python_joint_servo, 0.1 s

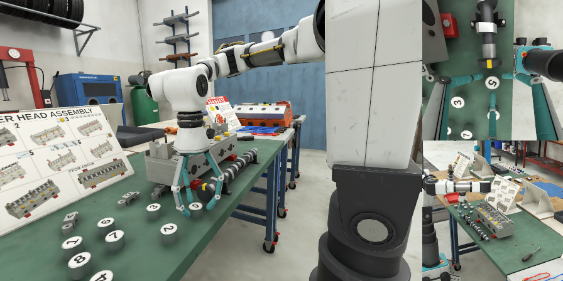R joints 94 24 -106 119 -98 76 125, 338 3 806, 0 0 -100, -87 50 0, 53, tips 0 -33 199, 28 16 200, -29 16 200. Torso joints 313. Base. Camera 49 368 1083, 53 -82 -23, -84 -54 -4
arm.servo_j([1.633, 0.424, -1.857, 2.074, -1.717, 1.325, 2.190])
arm.gripper.move(0.053)
arm.move_thumb(0.000, -0.033, 0.199)
arm.move_index(0.028, 0.016, 0.200)
arm.move_middle(-0.029, 0.016, 0.200)
torso.move(0.313)
base.move(0.000, 0.000, 0.000)

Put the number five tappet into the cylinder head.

arm.servo_j([1.633, 0.425, -1.857, 2.075, -1.717, 1.325, 2.191])
arm.gripper.move(0.046)
arm.move_thumb(0.000, -0.028, 0.199)
arm.move_index(0.022, 0.013, 0.200)
arm.move_middle(-0.024, 0.013, 0.200)
